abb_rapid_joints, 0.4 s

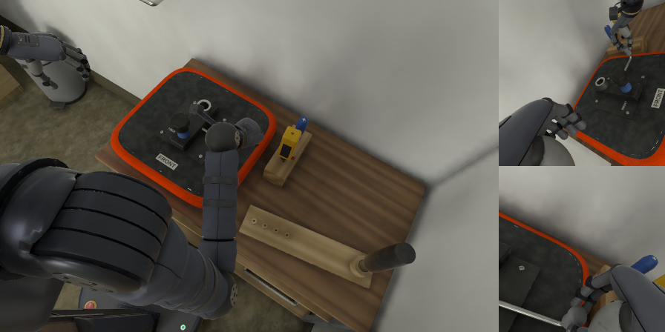R joints -8 18 -2 117 -2 -75 44, 452 -296 145, 7 11 -99, 85 -52 0, 17, tips 15 29 124, 24 62 125, 7 62 125, -10 43 56, -22 42 51. L joints 21 39 -23 125 60 -77 -11, 440 132 300, 6 -9 -99, -54 84 -11, 61, tips 15 -9 125, 21 -85 126, 4 -85 125, -12 -86 122, -27 -88 109. Torso joints 839. Base. Camera 22 -361 902, 43 3 -90, 19 -98 6
T_ROB_R: MoveAbsJ [-8.3,17.7,-2.4,117.0,-1.8,-74.6,43.9], vmax, fine, tool0;
T_ROB_R: g_MoveTo 17.3;
T_ROB_R: Set_thumb [15.4,29.3,124.3];
T_ROB_R: Set_index [24.3,61.7,125.1];
T_ROB_R: Set_middle [7.1,61.5,125.1];
T_ROB_R: Set_ring [-9.9,43.0,55.6];
T_ROB_R: Set_little [-21.7,41.7,51.1];
T_ROB_L: MoveAbsJ [20.6,39.2,-23.3,125.2,60.1,-77.3,-11.1], vmax, fine, tool0;
T_ROB_L: g_MoveTo 61.2;
T_ROB_L: Set_thumb [14.6,-8.9,124.7];
T_ROB_L: Set_index [21.0,-85.0,125.7];
T_ROB_L: Set_middle [4.1,-85.2,125.3];
T_ROB_L: Set_ring [-12.4,-86.0,121.6];
T_ROB_L: Set_little [-27.2,-87.7,109.4];
Set_torso [838.5];
Set_base [0.0,0.0,0.0];

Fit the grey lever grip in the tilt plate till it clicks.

T_ROB_R: MoveAbsJ [-8.5,17.4,-2.8,114.5,-2.1,-72.4,44.1], vmax, fine, tool0;
T_ROB_R: g_MoveTo 2.6;
T_ROB_R: Set_thumb [18.9,59.2,111.8];
T_ROB_R: Set_index [21.2,46.5,119.7];
T_ROB_R: Set_middle [5.6,48.4,119.0];
T_ROB_R: Set_ring [-10.0,43.2,55.2];
T_ROB_R: Set_little [-21.0,40.9,51.8];
T_ROB_L: MoveAbsJ [21.1,38.8,-23.6,124.6,59.9,-77.4,-11.2], vmax, fine, tool0;
T_ROB_L: Set_thumb [14.7,-8.6,124.7];
T_ROB_L: Set_index [20.9,-85.7,125.7];
T_ROB_L: Set_middle [4.1,-85.1,125.3];
T_ROB_L: Set_ring [-12.4,-85.8,121.6];
T_ROB_L: Set_little [-27.2,-87.6,109.4];
